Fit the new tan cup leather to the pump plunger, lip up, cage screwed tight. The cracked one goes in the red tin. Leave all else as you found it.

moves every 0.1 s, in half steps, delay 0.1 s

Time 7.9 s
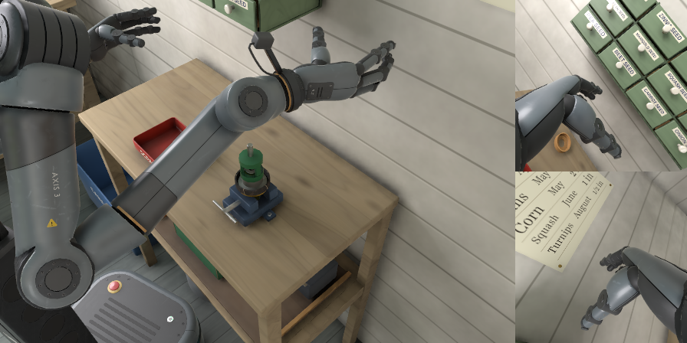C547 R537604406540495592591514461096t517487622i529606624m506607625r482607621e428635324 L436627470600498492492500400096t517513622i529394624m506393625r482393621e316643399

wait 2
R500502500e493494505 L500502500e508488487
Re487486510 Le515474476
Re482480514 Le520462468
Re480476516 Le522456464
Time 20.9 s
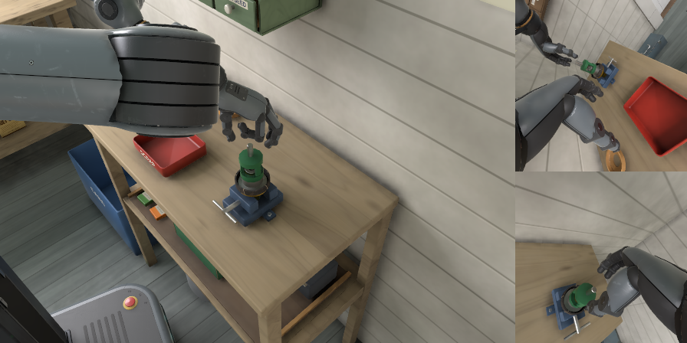C547 R493653405500600500598500481057t517511623i527585624m506584624r487540567e480565328 L450659454528594520441500581088t517505624i528401625m506401625r487460567e349588500

R498550500500532500500t500504500i500497500m500498500r500500499e498538532
R498548500500530500500t500498500m500499500r500500501e496538532
R500538500500524500500e495532522
R500526498500520500500e496524520
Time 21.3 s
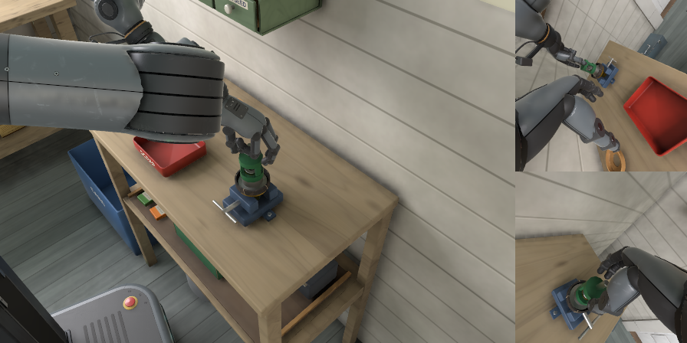C547 R492663405500600500592500461053t517512623i527582624m506582624r487540567e479573334 L450659454528594520441500581088t517505624i528401625m506401625r487460567e348588500

R500514498500536500500e495522524
R500504500500556498500m500501500e494524535
R500500502500568500500
R500498502500566500500e491516537
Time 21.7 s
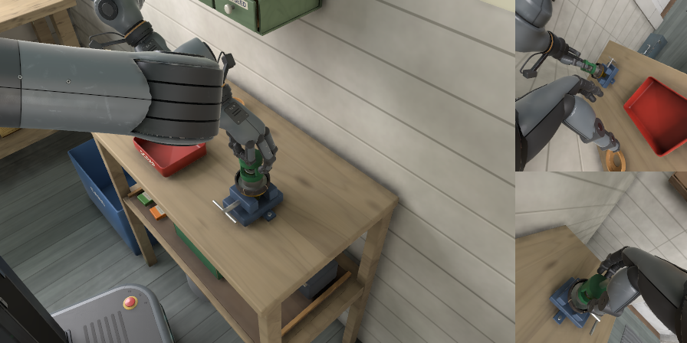C547 R492665405500600500571500430055t517511623i527582624m506583624r487540567e478579340 L450659454528594520441500581088t517505624i528401625m506401625r487460567e348588500

R500500500500554500500
R500498500500538500500
R498500498500520500500
hold
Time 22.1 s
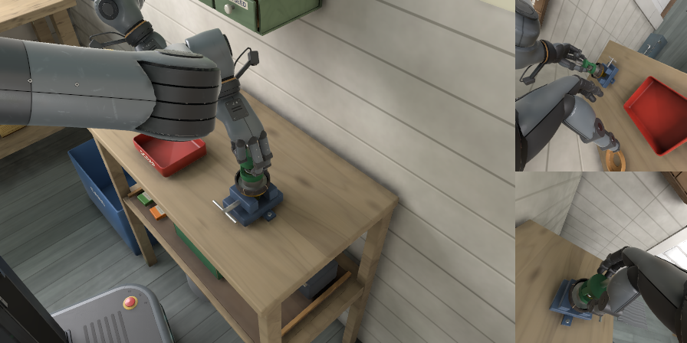C547 R492665405500600500547500412055t517511623i527582624m506583624r487540567e477581345 L450659454528594520441500581088t517505624i528401625m506401625r487460567e349588500

hold
R500500500500500500500
Rt500503500i500497500m500497500
Rt500505500i499495500m500495500
Rt500505500
Rt500504500i500495500m500495500
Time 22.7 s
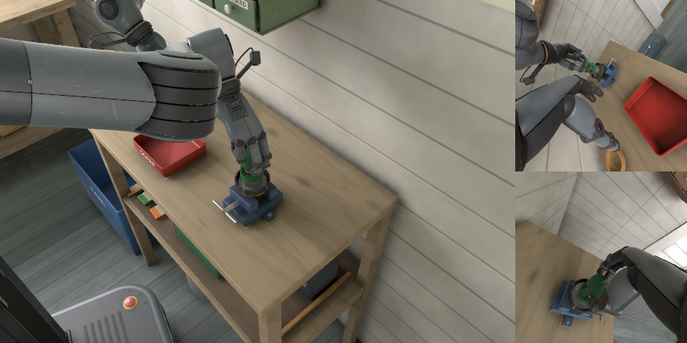C547 R492665405500600500547500411049t517514623i526579624m506580624r487540567e476581345 L450659454528594520441500581088t517505624i528401625m506401625r487460567e348588500

Rt500499500i500496500m500495500
Ri500501500m500495500
Rt500506500i500498500m500498500r500500499
Rt501519497i499493499m500494498r500500497
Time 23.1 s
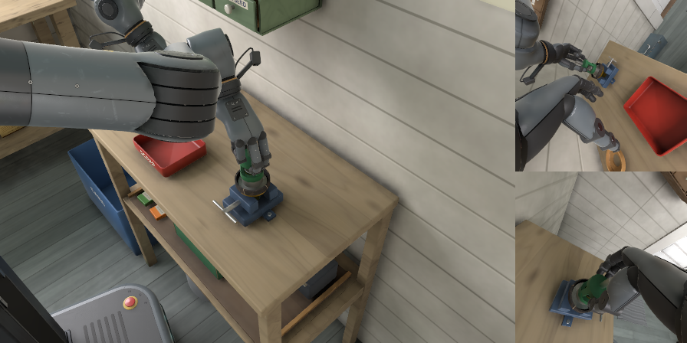C547 R492665405500600500547500412046t517514623i526577624m506576625r487540567e476581344 L450659454528594520441500581088t517505624i528401625m506401625r487460567e349588500

Rt502530493i499486498m500488496 L500500500
Rt503532492i499485497m500486495r500500497
Rt503532492i499483497m500484495r500500497
R500500498500494500500r500500497
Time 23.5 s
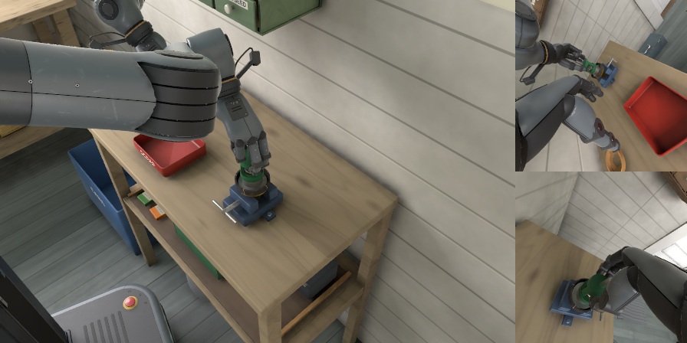C547 R492665405500600500547500412042t517517623i526576624m506576624r487540563e476581345 L450659455528594520441500581088t517505624i528401625m506401625r487460567e349588500

R500500498500488500500r500500497
R500500498500482500500r500500497
R498500498500478500500
R498500498500476500500t503532491r500501497
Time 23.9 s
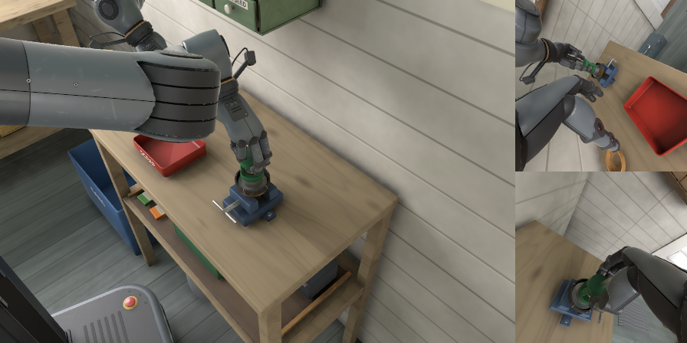C547 R492665405500600501557500418042t517517624i526575625m506575624r487540560e477580343 L450659455528594520441500581088t517505624i528401625m506401625r487460567e349588500

R500500500498472500500e505484493
R498500500498468500500
R498500498500468500500r500501499
R500500498500478500500
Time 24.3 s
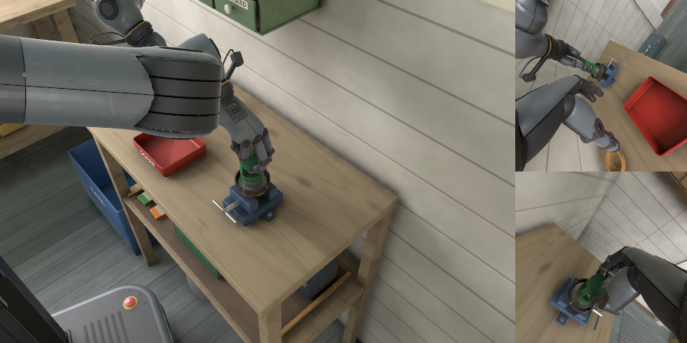C547 R492665405500600500574500433042t517517623i526576625m506575624r487541557e478577340 L450659454528594520441500581088t517505624i528401625m506401625r487460567e349588500

hold
hold
R500500498500470500500t502528493i499485497m500486496r500501499
R500500498500436500500t502523495i499488498m500489497e508470469
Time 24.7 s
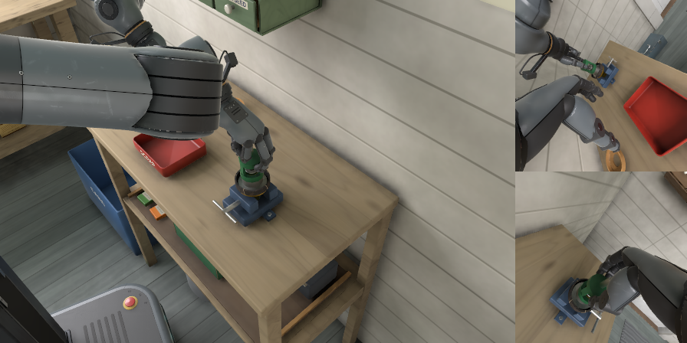C547 R492665405500600500581500442042t517517623i526575625m506575624r487542557e479576339 L450659455528594520441500581088t517505624i528401625m506401625r487460567e349588500

R500500498500414500500t501519497i499490499m500491498
R500500498500402500500t501516497i499492498m500492498e507454444
R500500500500394500500t501514498i499492499m500493498
R500500500500394502500t501513498i499493499m500494498
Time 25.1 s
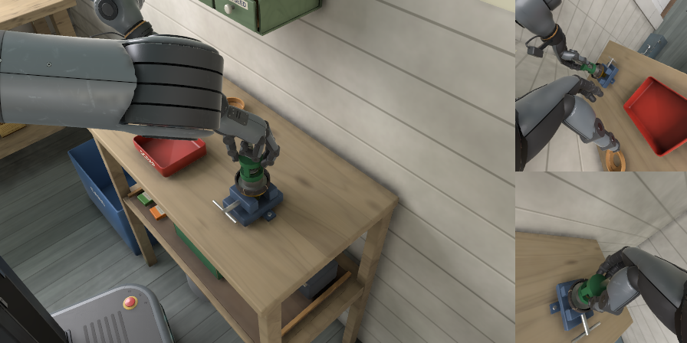C547 R492665405500600500600500507043t517516624i526576625m506575625r486543556e480567327 L450659454528594520441500581088t517505624i528401625m506401625r487460567e349588500

R500500500500394502500t501514498m500493498e493460439
R498500500500394500500t501517497i499492498m500492498
R498500500502392500500t500518497i499491498e491468459
R498500500502392500500t500519497
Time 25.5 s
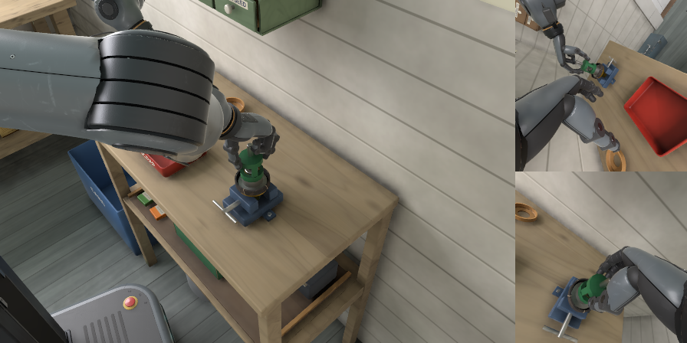C547 R492665405500600500566500576043t517516623i526576624m506575624r486543556e478559316 L450659454528594520441500581088t517505624i528401625m506401625r487460567e349588500

R498498500500394500500t501520497i499490499m500491498
R500498500500394502500t501520496
R500500500500394502500m500490497
R500500500500394502500t502519496
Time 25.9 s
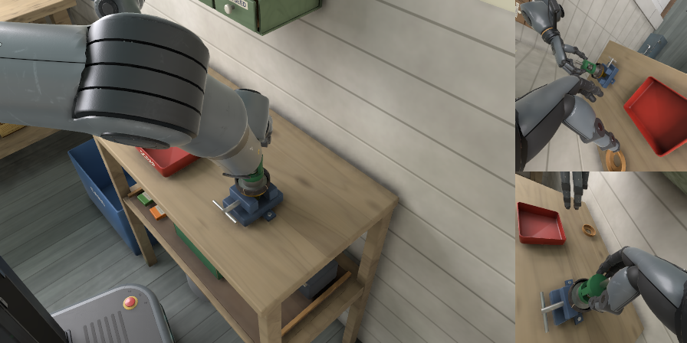C547 R492665405500600500493500600042t517517624i526576625m506576625r486543556e479557318 L450659454528594520441500581088t517505624i528401625m506401625r487460567e349588500

R500500500500394500500
R500500500500394500500t502518497m500491498
R498500500500396502500
R498500500498396502500
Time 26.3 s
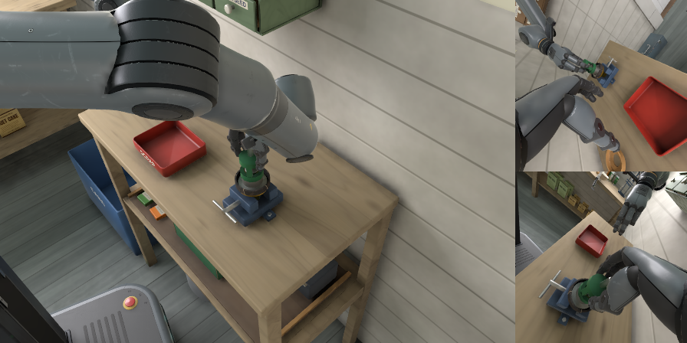C547 R492665405500600501424500565042t517517624i526576625m506576625r486543556e480561333 L450659454528594520441500581088t517505624i528401625m506401625r487460567e348588500

R498500500498394500500e494538586
R498500500498394500500
R498500500500396500500
R498500500500404500500t501517497i499491498e482526568
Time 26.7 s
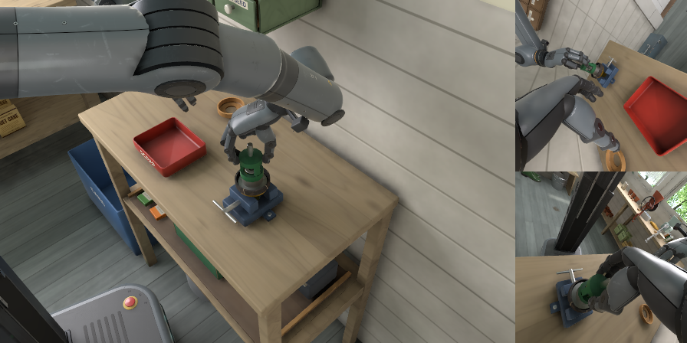C547 R492665405500600501400500493042t517517624i526576625m506575625r486543556e478568350 L450659455528594520441500581088t517505624i528401625m506401625r487460567e349588500

R498500500498440500500
R498500500498478500500
hold
hold
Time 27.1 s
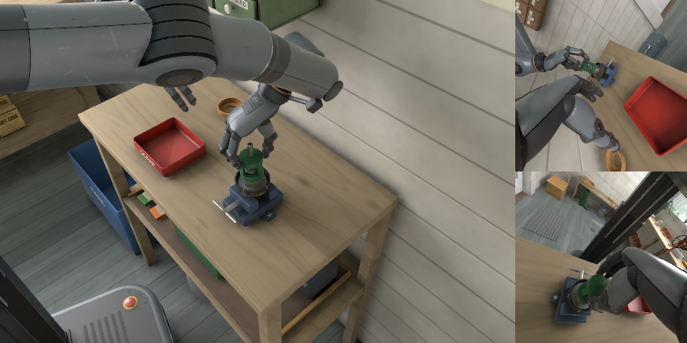C547 R492665405500600500406500466043t518516624i526575624m506575625r486543556e476570356 L450659454528594520441500581088t517505624i528401625m506401625r487460567e349588500

Rt500514498i500493499m500494498
R500500500500502500500t500505500i500498500m500498500
R500500500500508500500t500499500i500501500m500501500
R500500500500518500500t500499500i500501500m500501500
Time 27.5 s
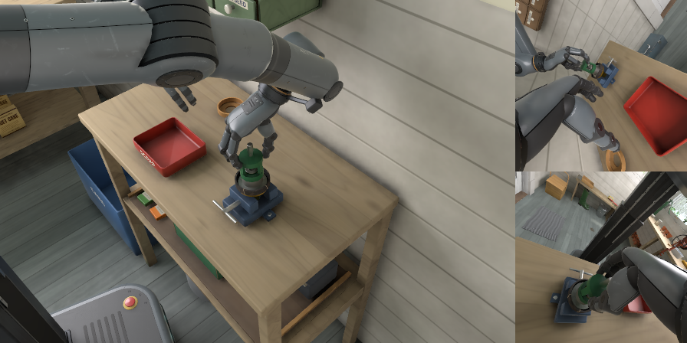C547 R492664405500600500405500469045t517515624i526576625m506576625r486543556e476570355 L450659454528594520441500581088t517505624i528401625m506401625r487460567e349588500

R500500500500546500500t500498500i500502500m500502500
R500500500500576500500t501498500i500502500m500502500
R500500498500598500500t501497500i500504500m500503500
R500500498502608500500t500498500i500503500m500504500r500500501
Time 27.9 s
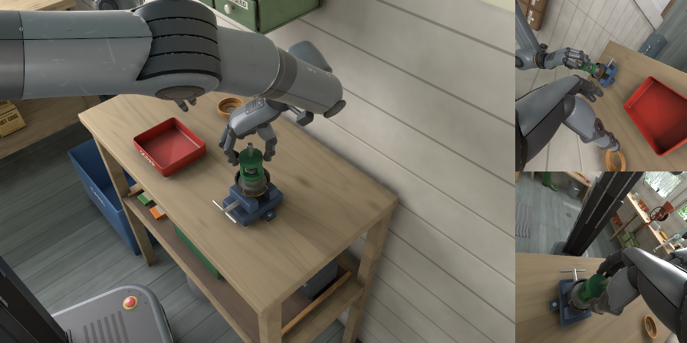C547 R492665405500600499402500518050t518513624i526579625m506578625r486543556e479569344 L450659455528594520441500581088t517505624i528401625m506401625r487460567e349588500

R500498498502612500500r500499505
R498498498502614500500t499501500r500497506e500470399
R498498500502614500500r500498507
R500498502502614498500r500499505
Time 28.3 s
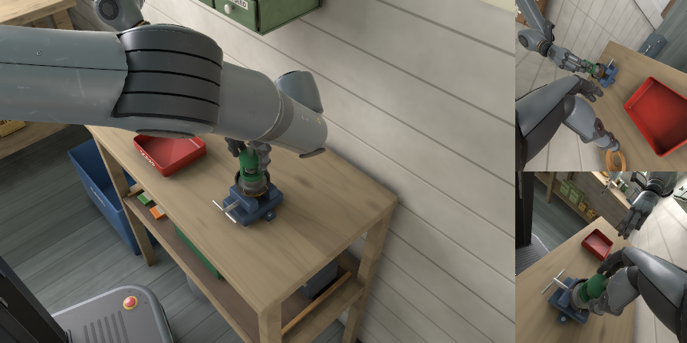C547 R492665404500600499447500585053t517512624i527581625m506581625r487540562e480563323 L450659454528594520441500581088t517505624i528401625m506401625r487460567e349588500

R500500502500612498500r500500504
R500498502502612500500
R498498502502614500500
R500498502502614498500r500500501
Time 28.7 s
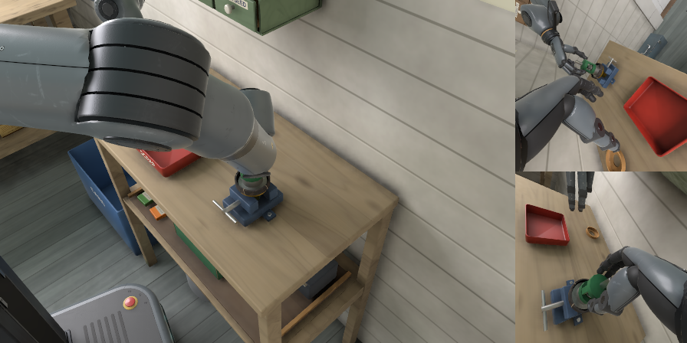C547 R492665405499600500527500596052t517512624i527581625m506581625r487540566e478556317 L450659454528594520441500581088t517505624i528401625m506401625r487460567e349588500

R502498500500612498500e504504517
R500500496498612500500e504536517
R499502494498612500500
R498502498498612498500e509538562
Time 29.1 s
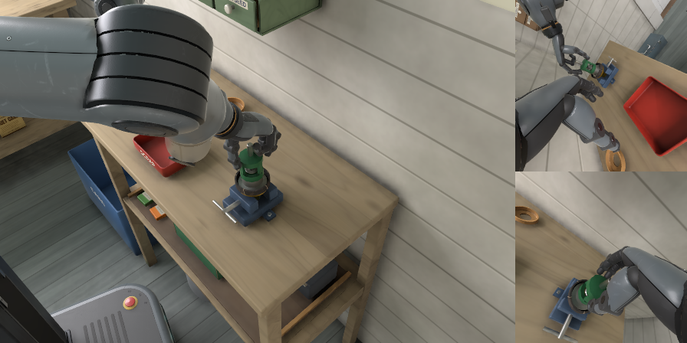C547 R493664405499600501590500545053t517512624i527581625m506581625r487540567e479560322 L450659454528594520441500581088t517505624i528401625m506401625r487460567e349588500

R498502500498612500500
R498500502498614500500e501544573
R498500502496614500500
R500500502496612500500e491546569
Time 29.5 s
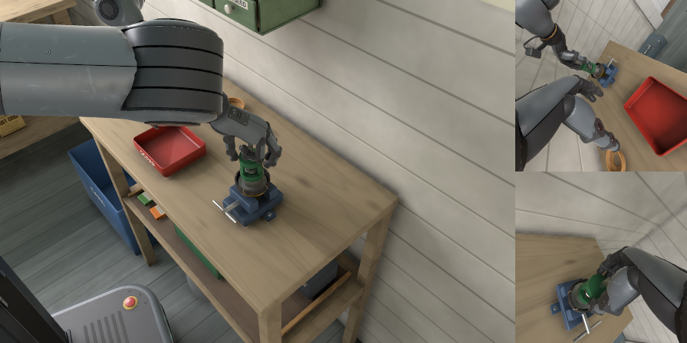C547 R493664405499600501593501463052t517512624i527581625m506581625r487540567e480569336 L450659455528594520441500581088t517505624i528401625m506401625r487460567e349588500

R498500500498612500500
R498500500498606500500e487530557
R498500500498566500500
R498498502498524500500
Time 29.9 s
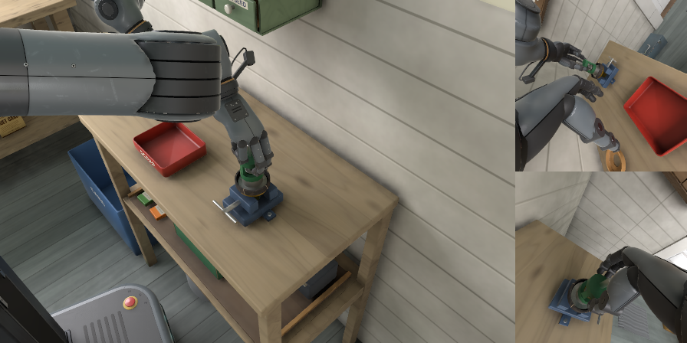C547 R492665405500600500548500412052t517512624i527581625m506581625r487540567e478575347 L450659455528594520441500581088t517505624i528401625m506401625r487460567e349588500

hold
hold
R500500498500498500500t500503500i500497500m500497500
R502500500500496500500t500505500i500495500m500495500
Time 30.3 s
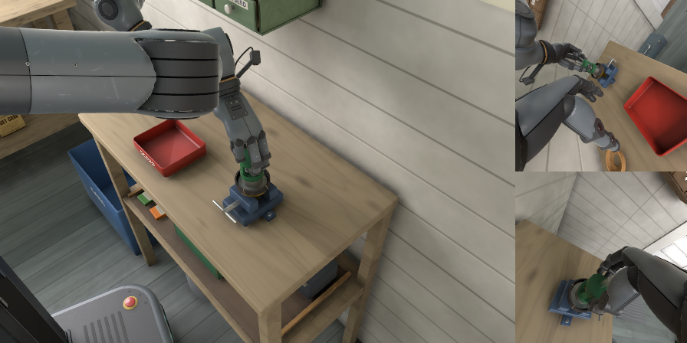C547 R492664404500600500546500411052t517513624i527580625m506581625r487540567e477575347 L450659454528594520441500581088t517505624i528401625m506401625r487460567e349588500

R502500500500492500500t500505500m500495500
R500500500500484500500t500501500i500500501m500499500
R500500500500454500500t501511499i500496500m500496499r500500499
R500498500502422498500t502522496i499489498m500491497r500500497e510470467
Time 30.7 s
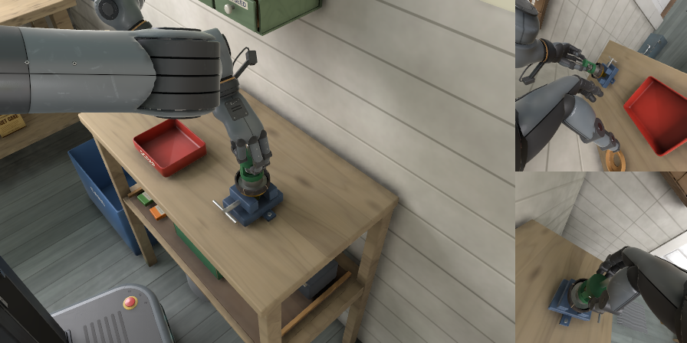C547 R492665405500600500561500421045t517516624i526578625m506577625r487540567e478574345 L450659455528594520441500581088t517505624i528401625m506401625r487460567e348588500

R500498498502402500500t502527493i499486497m500487496
R500498498500392500500t501523495i499489498m500489497r500500497e510452449
R500498500500388500500t501522495i499488498m500489497r500500497
R500498500500388500500t501519496i499490498m500490498r500500497e502456432
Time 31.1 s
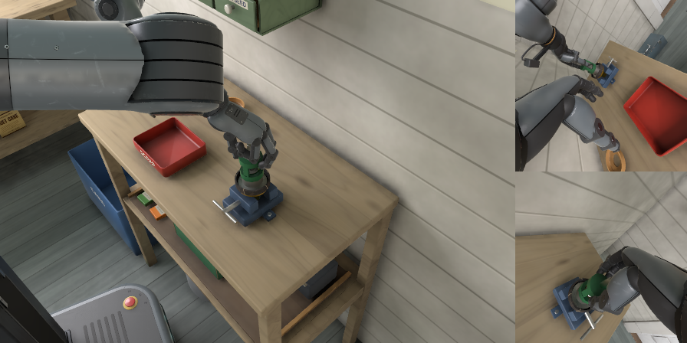C547 R492665405500600500599500486042t517517623i526576625m506576624r487541563e480565335 L450659454528594520441500581088t517505624i528401625m506401625r487460567e349588500

R500498500502388500500t501517497i499491499m500492499r500500497e499456429
R500498500502386500500t501515498i499492499r500500497
R500498500500386500500t501514498i500493499m500493498e491468440
R500498500500388500500t500512498i500494499m500493498r500501497
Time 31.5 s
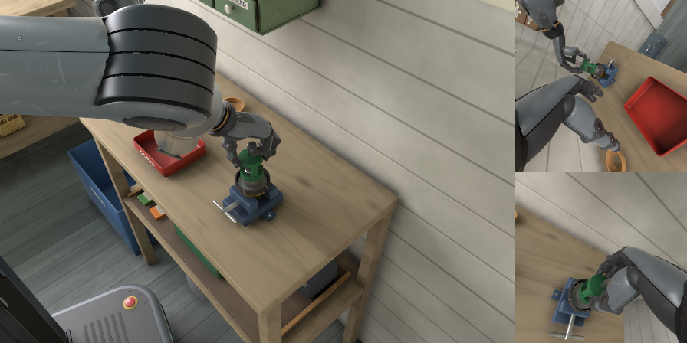C547 R492665405500600499577500563043t517517624i526576625m506576625r487541559e479557321 L450659454528594520441500581088t517505624i528401625m506401625r487460567e349588500

R500498500502388500500t500512498m500494498
R500498500502386502500t500511498m500495499
R500498500500386502500i500495499r500501499
R500498500500386500500t501513498i500494499m500494499
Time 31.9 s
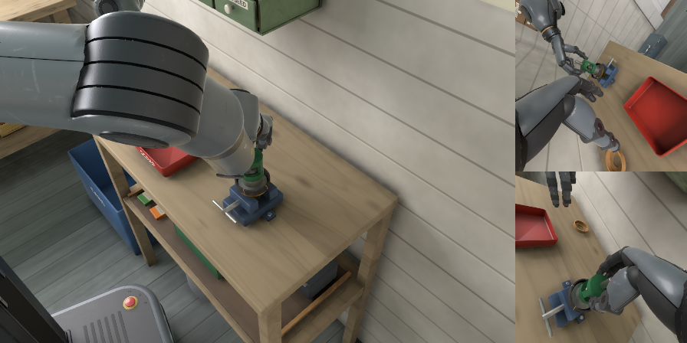C547 R492665405500600500505500600043t516516623i526576625m506576624r487542557e478557317 L450659454528594520441500581088t517505624i528401625m506401625r487460567e349588500

R500498500500388500500t501514498r500501499
R500498500500388502500m500493498
R500498500500388502500
R500498502500388502500t501514498
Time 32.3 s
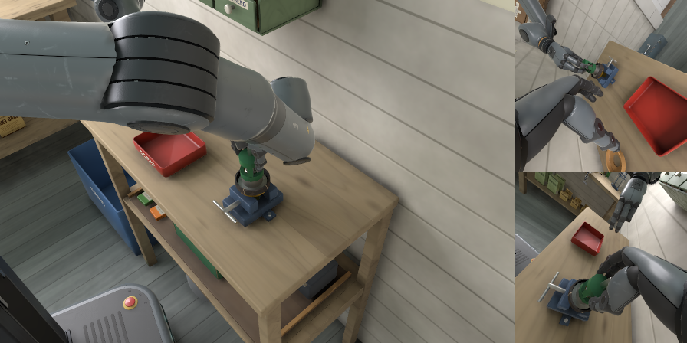C547 R492664405501600501429500570043t516516623i526576624m506576624r486543556e480562329 L450659454528594520441500581088t517505624i528401625m506401625r487460567e348588500

R500498502498388500500
R500498502498390500500
R498498502498390500500
R498498502498396500500
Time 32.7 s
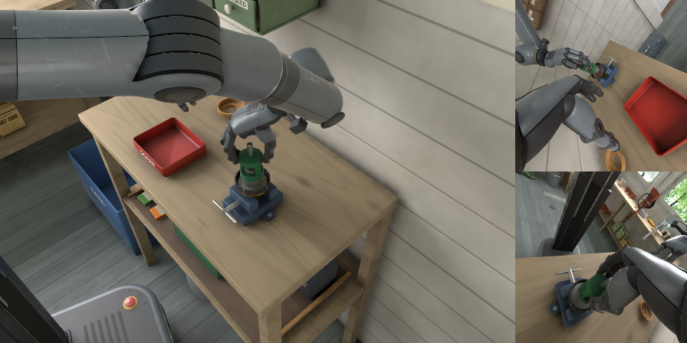C547 R492664404500600501400500495043t516516623i526576624m506576624r486543556e478568349 L450659455528594520441500581088t517505624i528401625m506401625r487460567e349588500

R498498502498434500500
R498498502498476500500
R498498502500496500500
hold
